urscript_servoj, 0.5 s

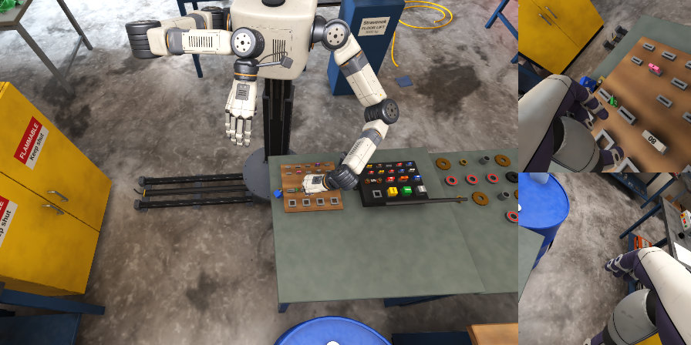R joints 113 18 -85 100 -103 94 -98, 521 19 1381, 0 0 -100, 100 0 0, 96, tips 15 -12 123, 21 106 124, 4 106 125, -13 107 122, -28 104 102. L joints 29 44 -37 87 84 -83 -73, 465 246 963, -7 6 -100, 10 99 5, 23, tips 15 -20 124, 15 -73 126, 6 -44 74, -10 -40 66, -22 -39 60. Torso joints 892. Base. Camera 1023 181 2019, -48 -14 -86, -21 98 -4
servoj([1.9748, 0.3091, -1.4749, 1.7508, -1.7942, 1.6328, -1.7175]) # right
rq_move(0) # right
set_thumb([0.015, -0.012, 0.123]) # right
set_index([0.021, 0.106, 0.124]) # right
set_middle([0.004, 0.106, 0.125]) # right
set_ring([-0.013, 0.107, 0.122]) # right
set_little([-0.028, 0.104, 0.102]) # right
servoj([0.5037, 0.7645, -0.6512, 1.5262, 1.4727, -1.4465, -1.2674]) # left
rq_move(194) # left
set_thumb([0.015, -0.020, 0.124]) # left
set_index([0.015, -0.073, 0.126]) # left
set_middle([0.006, -0.044, 0.074]) # left
set_ring([-0.010, -0.040, 0.066]) # left
set_little([-0.022, -0.039, 0.060]) # left
set_torso([0.892])
set_base([0.000, 0.000, 0.0000])

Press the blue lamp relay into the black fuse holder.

servoj([1.9742, 0.3104, -1.4746, 1.7520, -1.7942, 1.6320, -1.7169]) # right
servoj([0.7800, 0.3738, -0.8983, 1.1575, 1.4222, -1.7246, -1.6437]) # left
rq_move(193) # left
set_index([0.015, -0.074, 0.126]) # left
set_ring([-0.010, -0.040, 0.065]) # left
set_base([0.000, 0.000, 0.0002])
